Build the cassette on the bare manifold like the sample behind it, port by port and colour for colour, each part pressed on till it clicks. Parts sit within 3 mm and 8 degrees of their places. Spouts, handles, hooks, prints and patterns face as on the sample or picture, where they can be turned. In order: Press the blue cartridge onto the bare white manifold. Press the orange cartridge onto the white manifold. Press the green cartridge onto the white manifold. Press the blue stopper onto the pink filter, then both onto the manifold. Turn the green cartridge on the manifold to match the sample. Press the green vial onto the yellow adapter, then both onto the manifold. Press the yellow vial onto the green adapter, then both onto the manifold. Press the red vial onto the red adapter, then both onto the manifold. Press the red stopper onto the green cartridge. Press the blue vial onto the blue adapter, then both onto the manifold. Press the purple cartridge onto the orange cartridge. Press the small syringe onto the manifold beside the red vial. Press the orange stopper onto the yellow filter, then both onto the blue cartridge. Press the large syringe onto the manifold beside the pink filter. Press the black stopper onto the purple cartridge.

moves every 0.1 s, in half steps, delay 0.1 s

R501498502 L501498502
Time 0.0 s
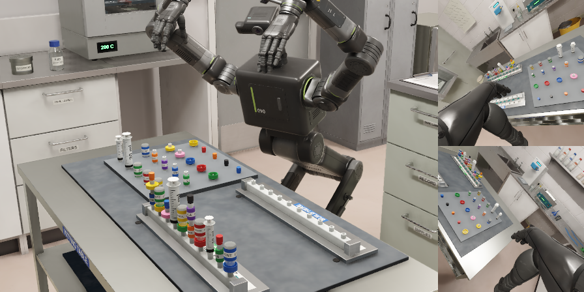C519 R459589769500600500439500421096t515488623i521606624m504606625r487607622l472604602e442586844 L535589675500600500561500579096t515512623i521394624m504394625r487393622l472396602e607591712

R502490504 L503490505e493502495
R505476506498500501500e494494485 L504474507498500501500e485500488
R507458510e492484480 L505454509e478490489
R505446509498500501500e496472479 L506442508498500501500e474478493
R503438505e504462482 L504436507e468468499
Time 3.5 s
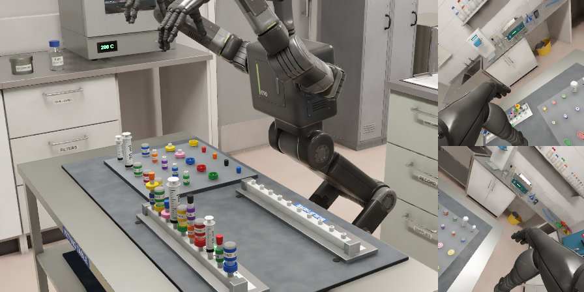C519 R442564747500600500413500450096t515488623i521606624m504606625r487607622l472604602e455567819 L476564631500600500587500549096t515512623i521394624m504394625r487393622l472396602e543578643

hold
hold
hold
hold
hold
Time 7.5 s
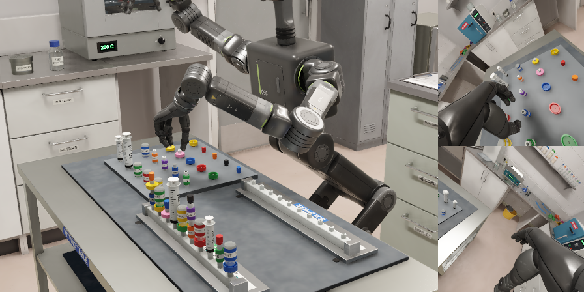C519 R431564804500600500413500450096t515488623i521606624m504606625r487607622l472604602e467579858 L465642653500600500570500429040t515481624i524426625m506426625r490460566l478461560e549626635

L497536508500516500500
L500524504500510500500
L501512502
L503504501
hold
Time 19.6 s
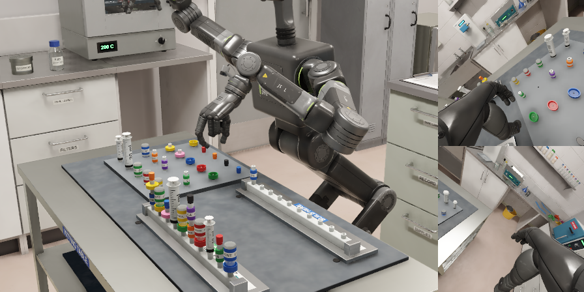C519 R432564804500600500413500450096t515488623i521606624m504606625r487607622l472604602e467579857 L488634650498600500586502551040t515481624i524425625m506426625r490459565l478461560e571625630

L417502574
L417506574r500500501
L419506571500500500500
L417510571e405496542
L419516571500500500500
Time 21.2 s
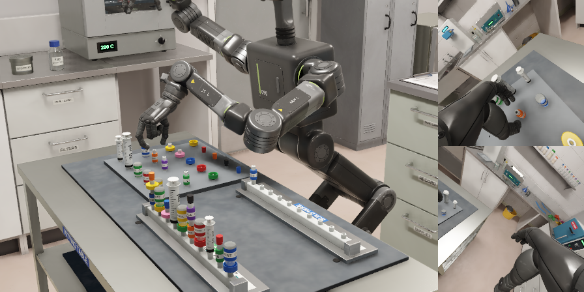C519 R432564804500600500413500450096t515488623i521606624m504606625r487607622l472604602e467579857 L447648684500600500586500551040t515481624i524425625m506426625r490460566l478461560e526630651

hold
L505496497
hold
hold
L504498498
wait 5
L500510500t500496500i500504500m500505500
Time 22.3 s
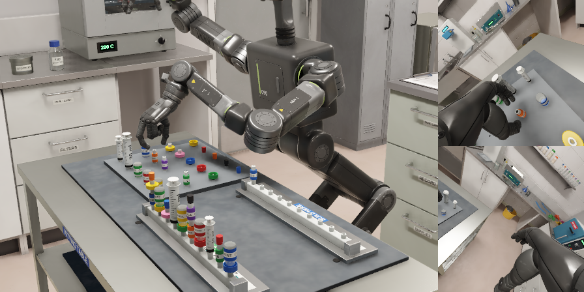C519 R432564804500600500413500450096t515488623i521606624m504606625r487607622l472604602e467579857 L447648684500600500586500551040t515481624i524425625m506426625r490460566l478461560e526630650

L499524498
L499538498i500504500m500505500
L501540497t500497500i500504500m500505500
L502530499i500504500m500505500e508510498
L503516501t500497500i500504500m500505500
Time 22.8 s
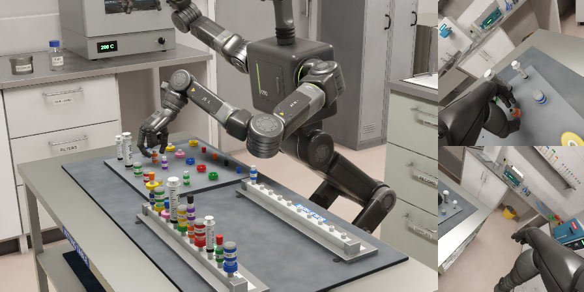C519 R432564804500600500413500450096t515488623i521606624m504606625r487607622l472604602e467579857 L447656684500600500586500551028t515476624i524432625m506434625r490460566l478461560e528634650

Li500504500m500505500
Lt500497500i500504500m500505500
Lt500497500i500504500m500505500
Lt500497500i500504500m500505500
Lt500497500i500504500m500505500
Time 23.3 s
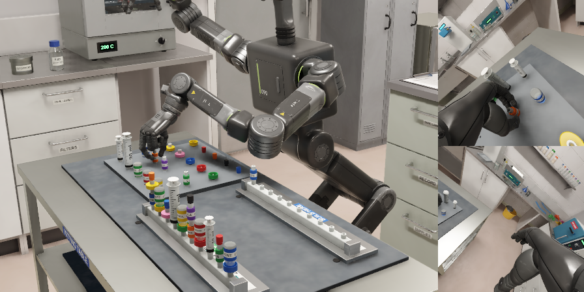C519 R432564804500600500413500450096t515488623i521606624m504606625r487607622l472604602e467579858 L447657684500600500586500551017t515472624i524438625m506442625r490460566l478461560e528634650

Lt500497500i500505500m500505500
Lt500501500i500505500m500500499
Li500505500m500499499
Li500505500
L502492499i500505500
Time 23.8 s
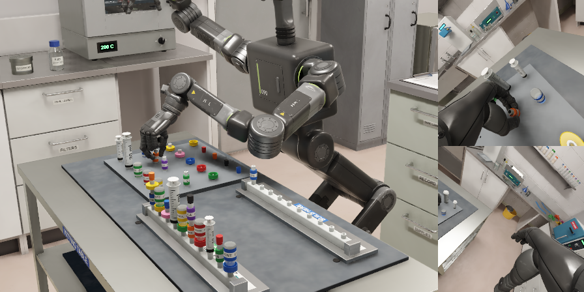C519 R432564804500600500413500450096t515488623i521606624m504606625r487607622l472604602e467579858 L447657684500600500586500551014t515473624i524445626m506443625r490460566l478461560e528634650

L502480499t500495499i499502499m500501499
L510460493500502500500t501487498i498504498m500504499r500500497l501499498
L520440483t501484496i498505497m499506498
L537430463501502502500t501485496i498507497r500500497l501500497
L556434442501504502500t502484495i498510496m499508496r500500497l501500498
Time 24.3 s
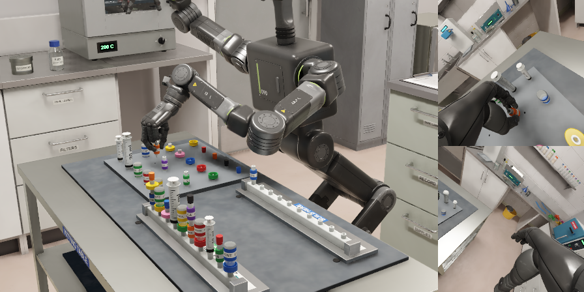C519 R432564804500600500413500450096t515488623i521606624m504606625r487607622l472604602e467579858 L449648682500600500587500550010t515469624i524445625m506444625r490460564l479460558e528631649

L570448426t502481494i498512495m500509495r500500497l500500498
L575460419500504500500t502480493m500510495r500500497l500500498e580484446
L579472417500504500500r500500497l500500498e590486447
L579476417t502481494i497510496m499508496l500499498
L581482416500504500500t502482494m499509496r500499497l500499498
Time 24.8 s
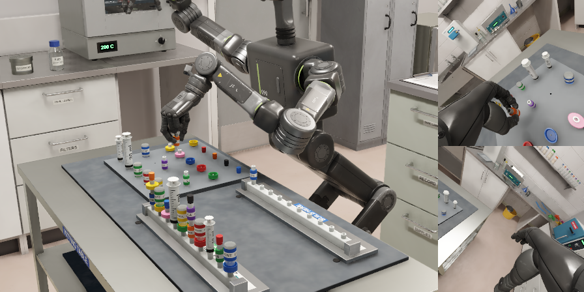C519 R432564804500600500413500450096t515488623i521606624m504606625r487607622l472604602e467579857 L469637661499600500588501547009t515469624i525446625m506444624r490460559l479460554e550626635

L581486416l500499498
L582490415500504500500
L581492416r499499499l500499498
L581494416499504503500
L581496416
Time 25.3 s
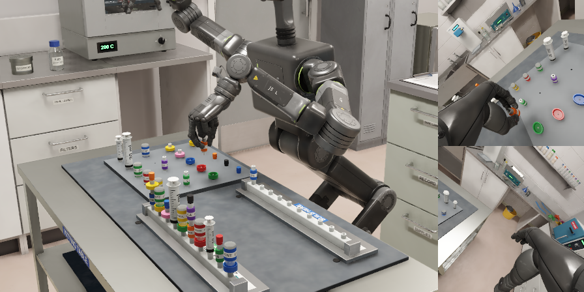C519 R432564804500600500413500450096t515488623i521606624m504606625r487607622l472604602e467579857 L489635639498600500590502544009t515469624i524445625m506445625r490458557l478458551e579624629

L581498416500504500500r500499499
L579500417
L578502415500502500500
L579504417499504503500r500499500
L579506417t502480493i497512495m500509495
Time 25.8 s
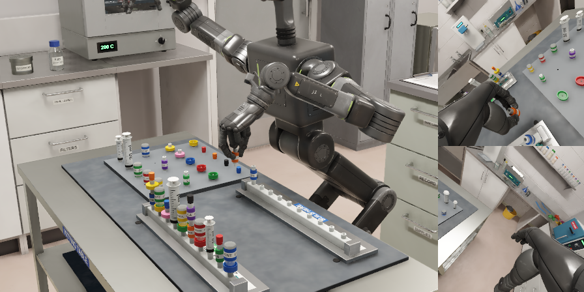C519 R432564803500600500413500450096t515488623i521606624m504606625r487607622l472604602e467579857 L509635618497600500591503541009t515469624i524445625m506445625r490457556l478458551e606615633

L579508417500502500500t502477492i496513494m500511494
L578508415500502500500t503475490i496514493m500512493
L576512416500504500500t503473489i496515493m499513493
L579514417499504503500
L576518421499504503500e527480518
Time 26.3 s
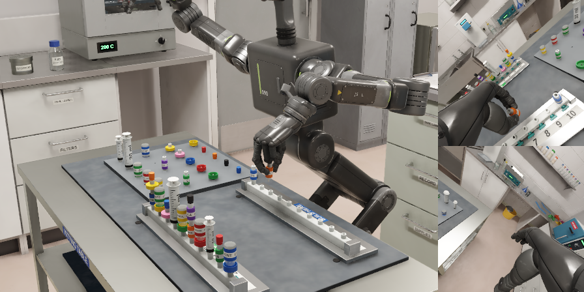C519 R432564804500600500413500450096t515488623i521606624m504606625r487607622l472604602e467579857 L529638596496600500592504538009t515468624i522445625m506445625r490457556l478458551e622602640

L570518426e517492511
L555520440500502500500
L541522457499502498500
L523520475t502477492i499515494m500511494
L509514491t501483494i500512495m500509495
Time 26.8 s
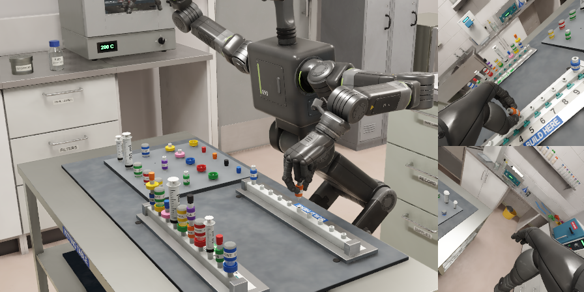C519 R432564803500600500413500450096t515488623i521606624m504606625r487607622l472604602e467579857 L543644582495600500593504537009t515468624i522445625m506445625r490457556l478458551e624601642

Lt500483494
Li498511496
L498498501
hold
hold
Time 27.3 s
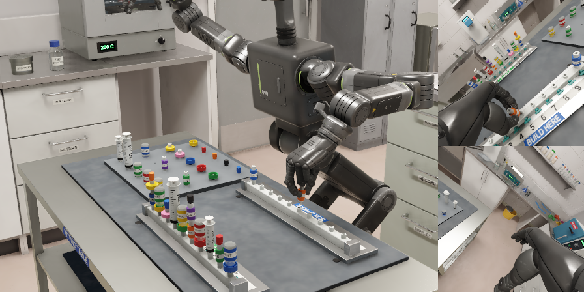C519 R432564803500600500413500450096t515488623i521606624m504606625r487607622l472604602e467579857 L543645582496600500593504537009t515469624i524446625m506445624r490457556l478458551e624601642

hold
hold
hold
hold
hold
L496498502
L495498503
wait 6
L496502500502500495500
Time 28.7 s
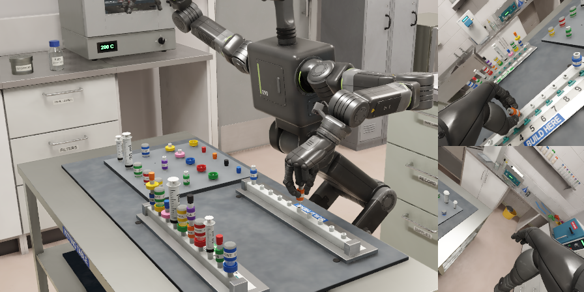C519 R432564803500600500413500450096t515488623i521606624m504606625r487607622l472604602e467579857 L542645582496600500593504537009t514469624i524446625m506445624r490457556l478458551e624602642

L493506499502500490500
L493506499
L497504499500500496500
L500504500
L501506502t502482495
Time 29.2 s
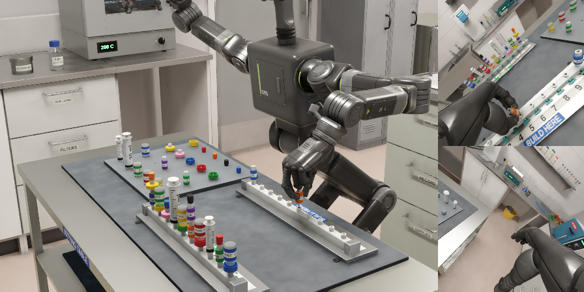C519 R432564803500600500413500450096t515488623i521606624m504606625r487607622l472604602e467579857 L542646582501600501593499537009t514469624i524446625m506445624r490457556l478458551e622604640

L501514502
L501524502502500499500
L500524500t503478492i497511495m500510494
L500520500503502496500t503475491i497512495m500511494
Lt503472489i497513494m499513493
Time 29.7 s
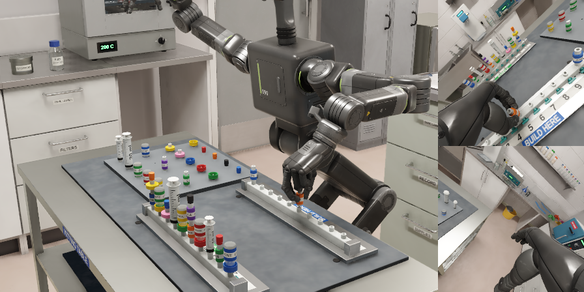C519 R432564804500600500413500450096t515488623i521606624m504606625r487607622l472604602e467579857 L542648582501600501593499537009t515469624i523446625m507444624r490457556l478458551e621604640

Lt503473489
L500518500
L500520500
L500526500501498497500
L502530499
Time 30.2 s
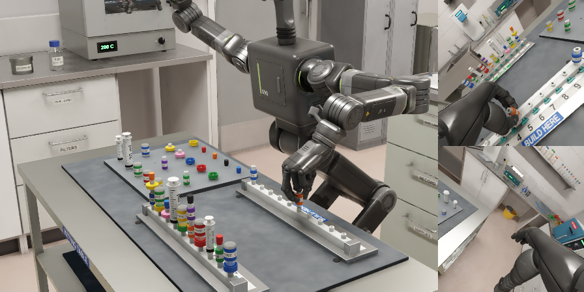C519 R432564804500600500413500450096t515488623i521606624m504606625r487607622l472604602e467579857 L541648582501600500593499537008t514468623i523446625m505444624r490457556l478458551e621604640

L502534499t504473490m500512495
L501534497
L501534497504500495500
hold
hold
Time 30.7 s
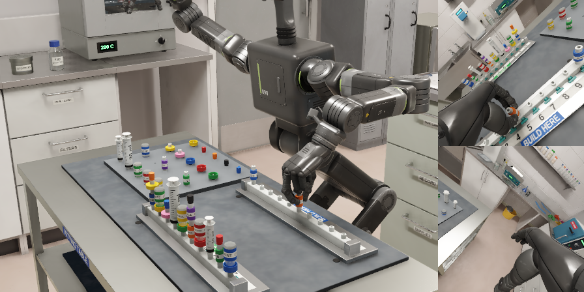C519 R432564804500600500413500450096t515488623i521606624m504606625r487607622l472604602e467579857 L542649582501600501593498538008t514468623i523446625m505444624r490457556l478458551e621604640

L500510500500500500500
L500496500
L500496500501500502500
L500496500
L500496500498500501500t503476491i497513494m501511494
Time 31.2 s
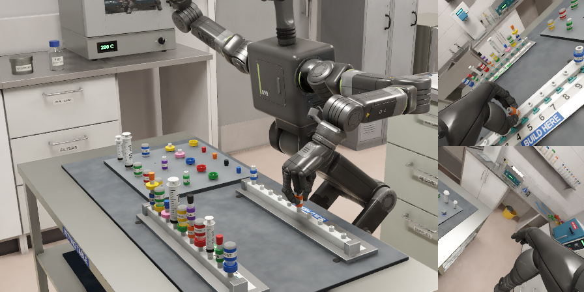C519 R432563803500600500413500450096t515488623i521606624m504606625r487607622l472604602e467579857 L542649582501600501593499538008t514467623i523445625m505444625r490457556l478458551e622603640

Lt503479492m501510495
Lt502483494i498511495m500509495
L499498503t501491498i499506498m499505498
L499500503t500499500i500500501m499500500
Lt500501500i500499500m500499500
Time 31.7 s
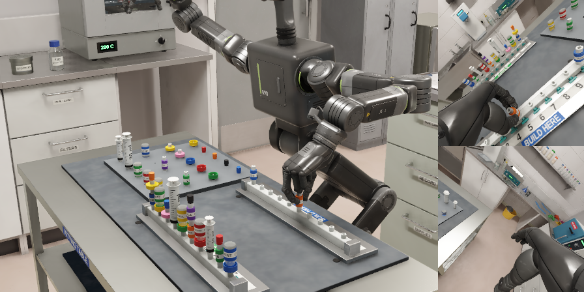C519 R432563803500600500413500450096t515488623i521606624m504606625r487607622l472604602e467579857 L542649582500600500593500538010t515469624i524444626m506444625r490457556l478458551e622603640

Li500498500m500498500
Lt500501499i500498499
Lt500502500i499497500m500497500
L498492501t500508500i500489500m500489500r500502503l500501503
L498478501t500513501i500484500m500483500r500501503
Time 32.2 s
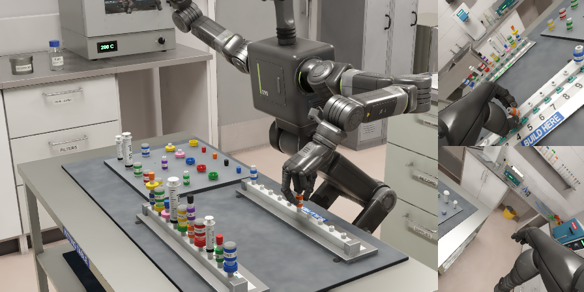C519 R432563803500600500413500450096t515488623i521606624m504606625r487607622l472604602e467579857 L542649582501600500593499538020t514473624i523438626m506438625r490457557l478459551e622603640

L498462501500502500500t501509500m500487500r500502506l501502506
L497454504500508500500t501503500m501494500r500500504l500501503
L484456513500516500500r500500502
L464464530500524500500r500500502l500500502
L443478547500530500500
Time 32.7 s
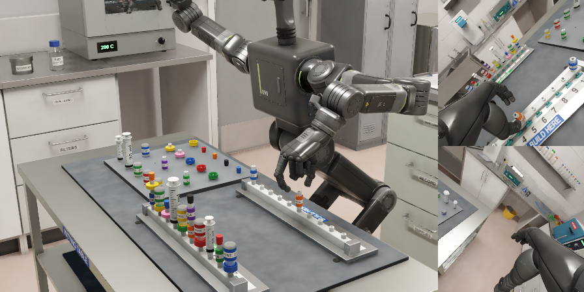C519 R432563803500600500413500450096t515488623i521606624m504606625r487607622l472604602e467579857 L538639585500600500596500528040t515481624i523425625m507426625r490459562l478460556e619606638

L430486561500536500500r500500502
L422492567500540500500r500500502l501500502
L418494569500540500500
L420498568500540500500r500501501
L421502570500540500500r500501501
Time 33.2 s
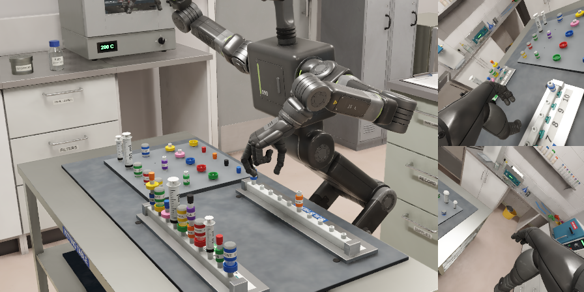C519 R432564803500600500413500450096t515488623i521606624m504606625r487607622l472604602e467579857 L521637599500600500600500498040t515480624i523425625m507426625r490459565l479461559e609613634

L421504570500540500500
L420504568500540500500e418528486
L422506567500540500500e419522490
L422508567501540502500e416520494
L423510569501540502500e411520498
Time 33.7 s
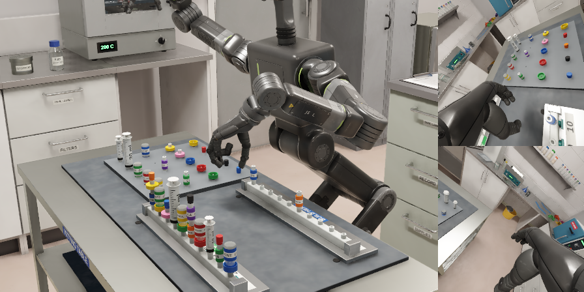C519 R432564803500600500413500450096t515488623i521606624m504606625r487607622l472604602e467579858 L499639618500600500592500460040t515480624i523425625m507426625r490460566l479461559e585622629

L422514567500540500500e409518502
L424514566500540500500
L424518566500540500500
L430518561501536502500
L443522552501532502500
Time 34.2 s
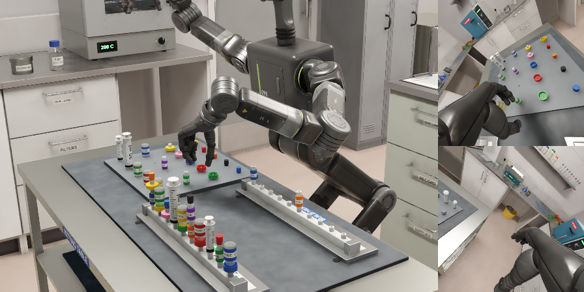C519 R432564803500600500413500450096t515488623i521606624m504606625r487607622l472604602e467579857 L479643634500600500572500431040t515480624i523425625m507426625r490460566l479461559e562626631

L462522535500522500500
L479518520500514500500
L493512508
hold
hold
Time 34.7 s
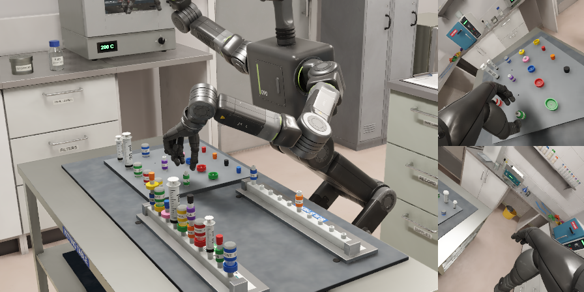C519 R432564804500600500413500450096t515488623i521606624m504606625r487607622l472604602e467579857 L473648640500600500564500423040t515480624i523425625m507426625r490460566l479461559e555628634

L502498499
hold
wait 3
L504498500
hold
hold
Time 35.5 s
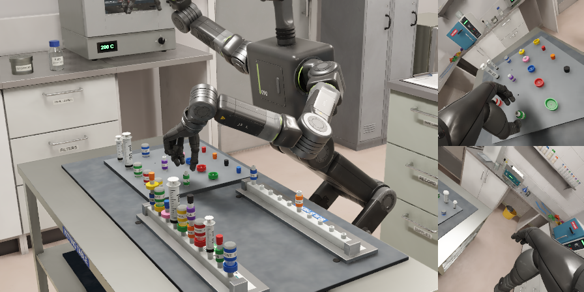C519 R432564804500600500413500450096t515488623i521606624m504606625r487607622l472604602e467579857 L473648640500600500564500423040t515480624i523425625m507426625r490460566l479461559e555628633

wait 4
L502510499t500496500i500505500m500505500
L501522497
L501536497t500496500i500505500m500505500
L501538497t500497500i500505500m500505500
L502530499t500497500i500505500m500505500
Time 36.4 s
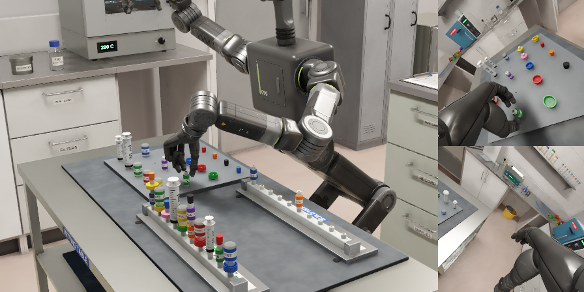C519 R432564804500600500413500450096t515488623i521606624m504606625r487607622l472604602e467579857 L473654639500600500564500423029t515476624i523432626m507432625r490460566l479461559e556631634

L503516501i500505500m500505500
R503498501 L503504501t499497500i500505500m500505500
Lt499497500i500505500m500505500
Lt500497500i500506500m500505500
Lt500496500i500506500m500505500
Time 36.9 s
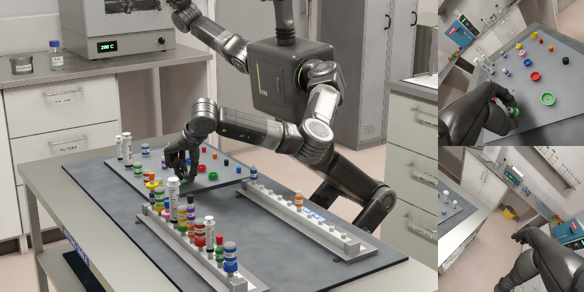C519 R432564804500600500413500450096t515488623i521606624m504606625r487607622l472604602e467579857 L473657639500600500564500423017t515472624i524440626m507440625r490460566l479461559e556632634

Lt500496500i500506500m500505500
Lt500496500i500506499m500505500
Lt500497499i500502499m500501499
Lt501487496i499506497m499505497r500500498l500500499
L502494499t503476491i497510495m499510494r500500497l500500497
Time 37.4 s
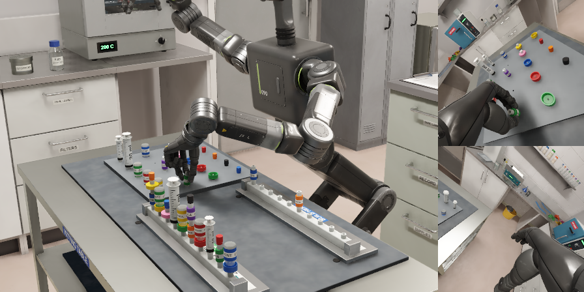C519 R432564804500600500413500450096t515488623i521606624m504606625r487607622l472604602e467579857 L473657639500600500564500423011t515470624i524445625m506443625r490460566l479461559e556632634

L502484499t504471488i497514494m499514493r500500497
L509468495500496500500i497514494r500500497l501500497
L522452482501488502500t503473489m499515492r500500497
L540444464501480502500r500500497l501499498e543474483
L560450442501474502500r500500497l500500498
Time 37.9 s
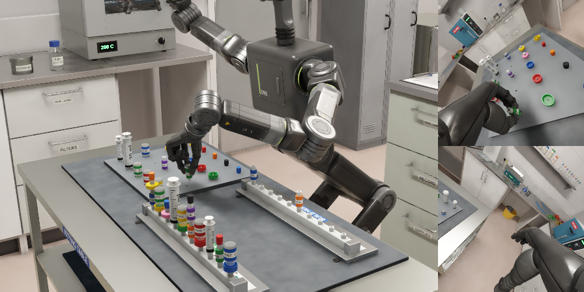C519 R432564804500600500413500450096t515488623i521606624m504606625r487607622l472604602e467579857 L476648635500600500570501428008t515467623i525445625m509443625r490460561l479460555e560629632

L574462429500470500500
L580470423500470500500m496516491r500499497l500500498
L582476422501470502500
L582482422501472502500
L583484421500470500500t504473489r499499499l500499499
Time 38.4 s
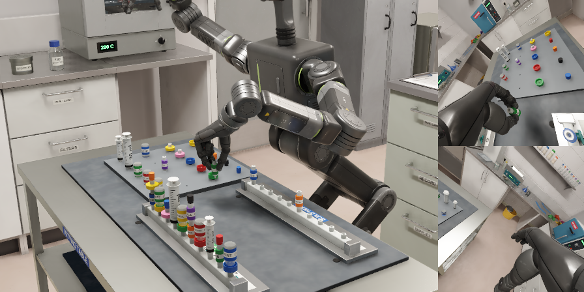C519 R432564803500600500413500450096t515488623i521606624m504606625r487607622l472604602e467579857 L496641616498600501586502449009t515468623i525446625m510443625r491459557l479460552e580624629

L582486420502470499500
L581488421503470501500e564474503
L581490421500470500500t505473489m495517491r500498499l500499499
L582492420500470500500
L583494421500470500500
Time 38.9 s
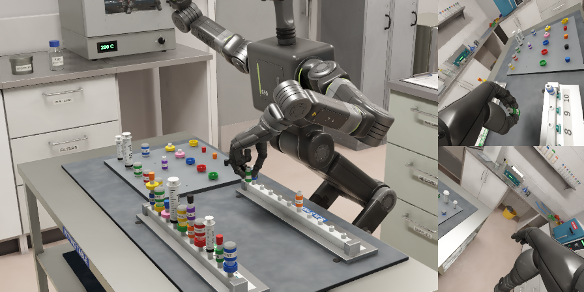C519 R432564803500600500413500450096t515488623i521606624m504606625r487607622l472604602e467579857 L515639597498600501596502471007t516467623i525446625m504444625r490457556l478458551e594620630

L582496420500470500500t503475490i496513495m503511494
L582496420498470501500t501482494i496511496m504503499
L581500421500470500500t500481493i496513495m503504498
L581502421500470500500t497482493i496516493m500506496
L579502421500472500500t496481493i496517493m500508495
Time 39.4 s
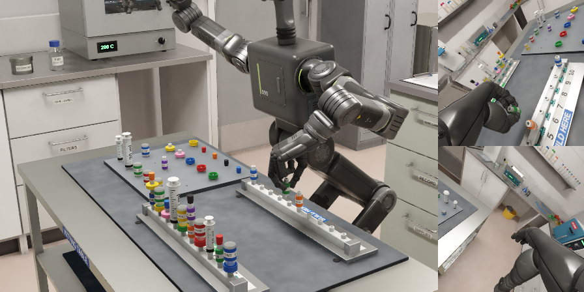C519 R432564803500600500413500450096t515488623i521606624m504606625r487607622l472604602e467579857 L538639575497600502600503500006t520466623i525443626m505446624r490457556l478458551e603615632

L578506424500472500500t497478491i495518492m500509494
L572510430500472500500t498475490i494518492m500511494
L561514440500476500500
L546516454498482501500t498476490i496518493
L526516476498490501500
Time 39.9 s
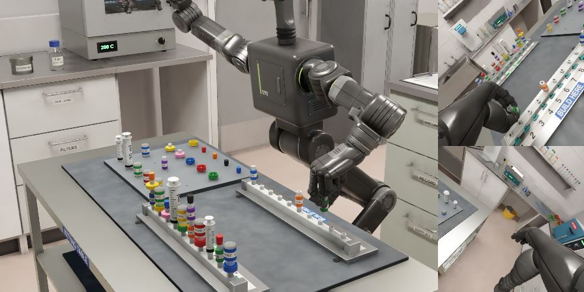C519 R432564803500600500413500450096t515488623i521606624m504606625r487607622l472604602e467579857 L556642558495600501597504522006t518464623i523441626m504446624r490457556l478458551e600615631

L511512490t497477490i496521491
L504506498499498498500
Lt497477490i497519492
Lt492483493m502505497
Lt486487495i503522491m502498500
